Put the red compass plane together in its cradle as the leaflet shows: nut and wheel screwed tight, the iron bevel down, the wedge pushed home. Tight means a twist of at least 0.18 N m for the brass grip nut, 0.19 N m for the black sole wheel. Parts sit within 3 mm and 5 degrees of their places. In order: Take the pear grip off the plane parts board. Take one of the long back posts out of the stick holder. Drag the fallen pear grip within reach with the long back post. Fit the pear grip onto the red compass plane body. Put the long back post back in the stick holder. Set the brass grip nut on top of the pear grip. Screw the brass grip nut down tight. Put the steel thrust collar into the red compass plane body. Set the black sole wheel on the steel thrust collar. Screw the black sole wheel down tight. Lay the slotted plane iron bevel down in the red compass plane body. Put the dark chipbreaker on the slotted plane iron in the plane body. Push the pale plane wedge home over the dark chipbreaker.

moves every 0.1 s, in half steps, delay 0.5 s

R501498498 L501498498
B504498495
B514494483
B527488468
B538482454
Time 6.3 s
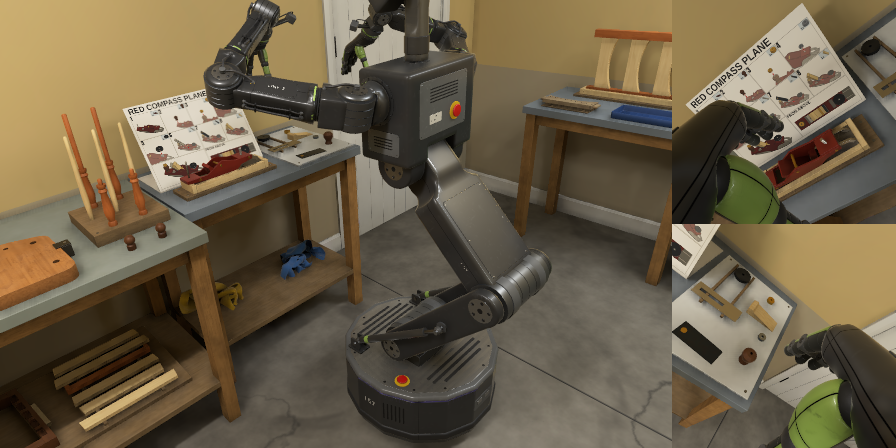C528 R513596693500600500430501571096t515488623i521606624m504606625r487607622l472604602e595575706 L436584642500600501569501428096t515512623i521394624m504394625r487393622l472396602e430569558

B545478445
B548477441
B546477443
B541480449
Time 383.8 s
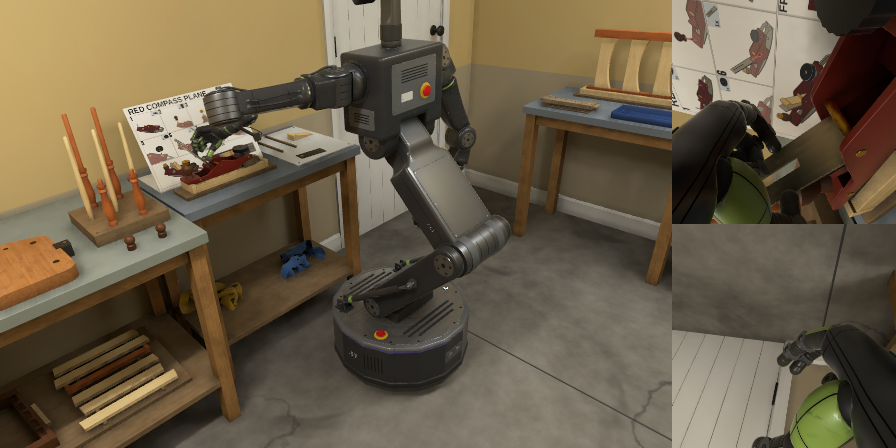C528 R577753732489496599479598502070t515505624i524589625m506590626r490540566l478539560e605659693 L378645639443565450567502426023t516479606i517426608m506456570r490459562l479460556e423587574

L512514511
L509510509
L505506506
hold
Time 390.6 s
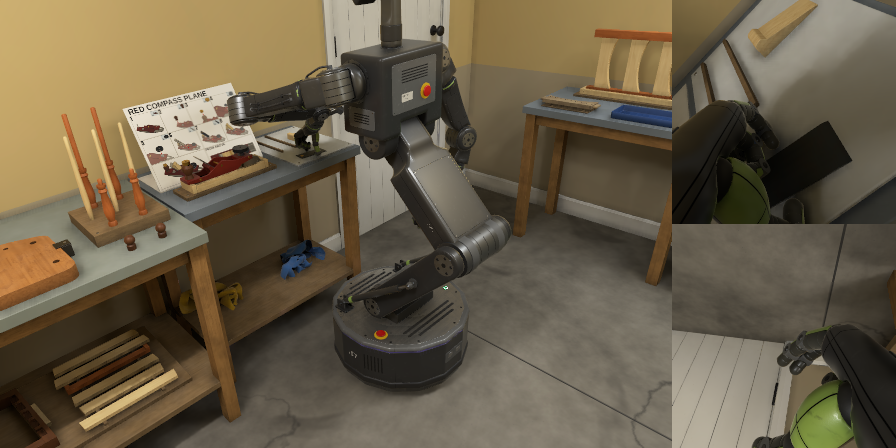C528 R577753732489496599479598501070t515505624i524589625m506590626r490540566l478539560e605659693 L466670703500600500558500419032t516485608i516421609m506456574r490460566l478461560e423606635

hold
hold
Li499500501
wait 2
Lt501495499i501505499
Lt501495498
hold
Lt501497499i501506499
Lt500496500
Li500500499
Lt499498499i500503499r500500499
Lt500492498i501509497m500500497r500500497l501500498
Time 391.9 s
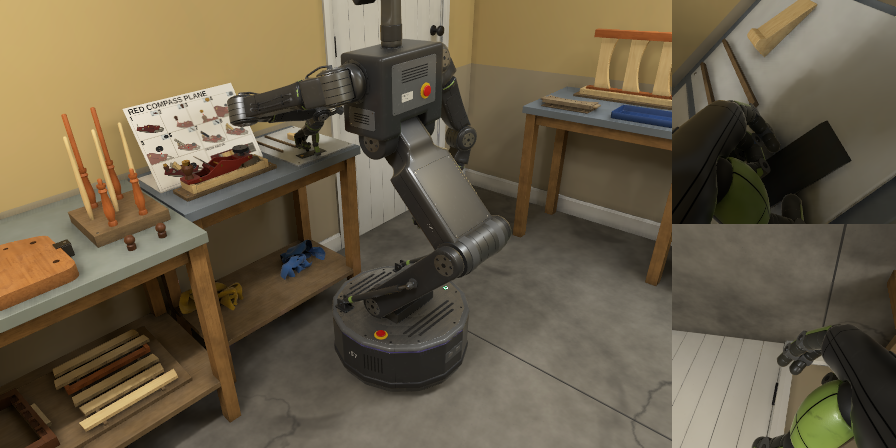C528 R577753732489496599479598501070t515505624i524589625m506590626r490540566l478539560e605659693 L466670703500600501558501419026t516481607i516425608m506456574r490460566l478461560e423606635

Lt501488496i502515494
L500500500t502485496i503516494m500500497r500500497l501500497
L500502500t502484495i503517494m500500497r500500497
Lm500500497l501500497
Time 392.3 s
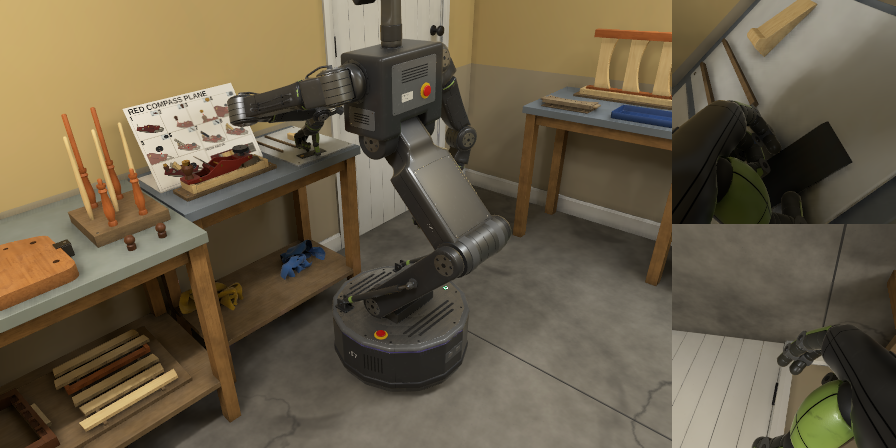C528 R577753732489496599479598501070t515505624i524589625m506590626r490540566l478539560e605659693 L467670703500600500558500419023t516480607i517426608m506456574r490460566l478461560e423606635

Lm500500497r500500497
Lm500500497l500500498
Lm500500497r500499497l500500498
hold
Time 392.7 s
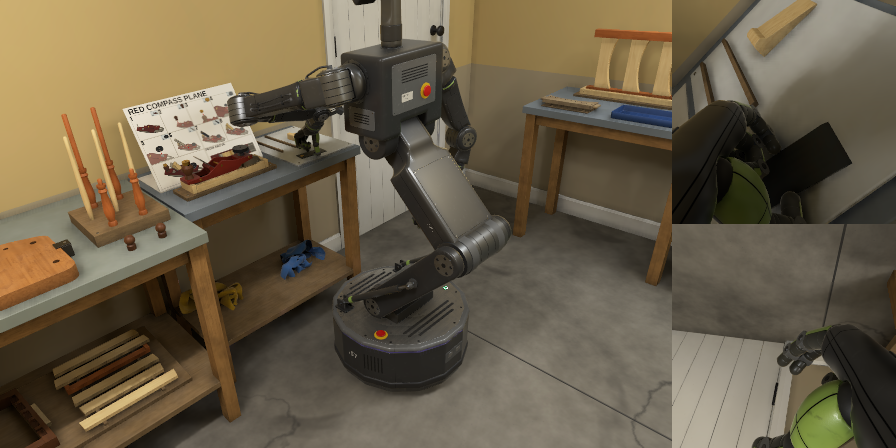C528 R577753732489496599479598501070t515505624i524589625m506590626r490540566l478539560e605659693 L466670703500600500558500419024t516480607i517427608m506456571r490460563l479461557e423606635

Lm500500497r500499497l500499498
hold
hold
L500496500m500499498r500499499l500499499
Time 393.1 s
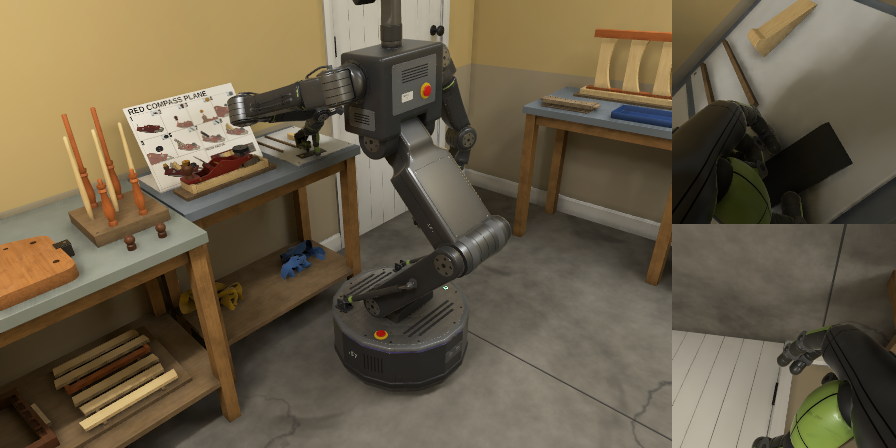C528 R577753732489496599479598502070t515505624i524589625m506590626r490540566l478539560e605659694 L466670703500600501558501419024t516480607i517427608m506456567r490460560l479461554e423606635

L498492499
L498486499
L498478499r500498499l500499499
L500472500
L500470500
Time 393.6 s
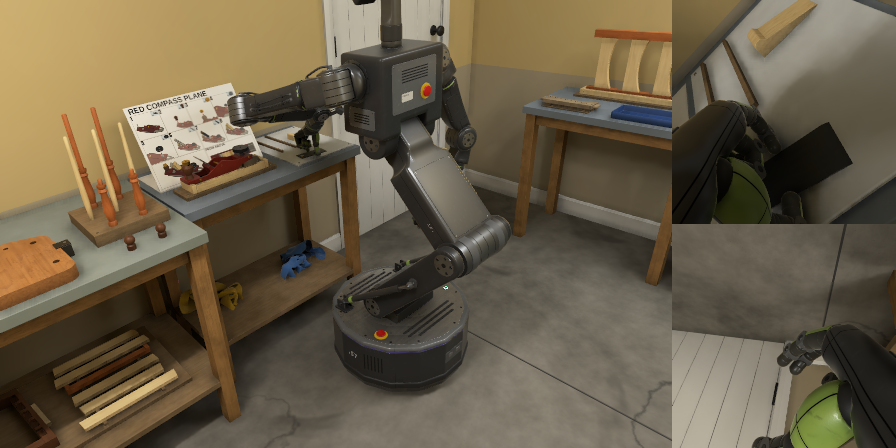C528 R577753732489496599479598501070t515505624i524589625m506590626r490540566l478539560e605659694 L466670703500600501558501419024t516480607i517427608m506456564r490459557l478460552e423606635

L500472500
L498480499
L498490499
hold
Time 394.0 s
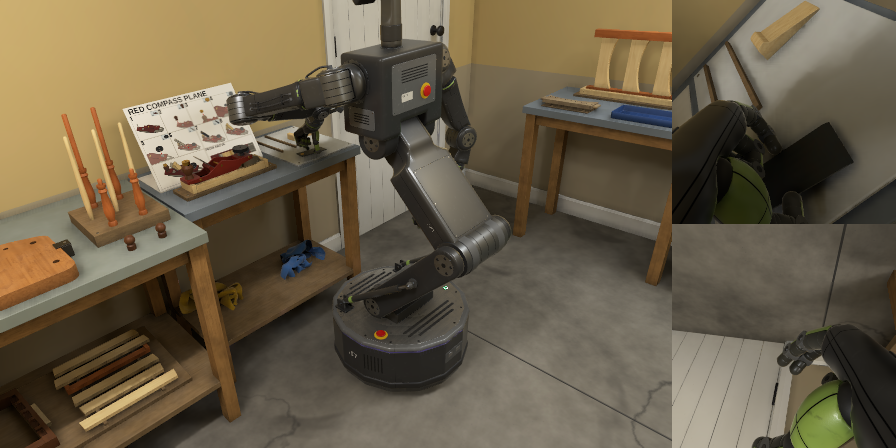C528 R577753732489496599479598501070t515505624i524589625m506590626r490540566l478539560e605659693 L466668703500600501558501419024t517481607i517428608m506455562r490458556l478459551e422605635

L500498500
hold
L500496500
L500490500
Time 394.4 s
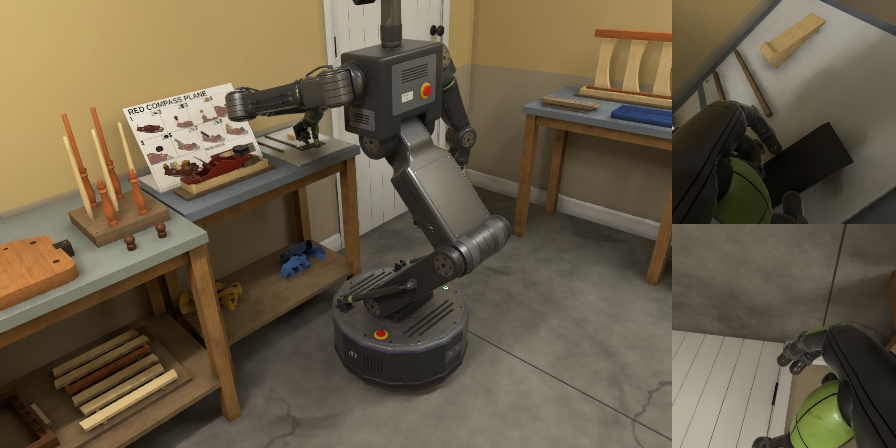C528 R577753732489496599479598501070t515505624i524589625m506590626r490540566l478539560e605659694 L466662703500600501558501419024t517481607i517428608m506455562r490457556l478458551e422602635

L498482499
L492470494498500503500e494476498
L482460487495498504500e493464495
L469450478493496507500
L458442470490496510500
L444432458487494515500
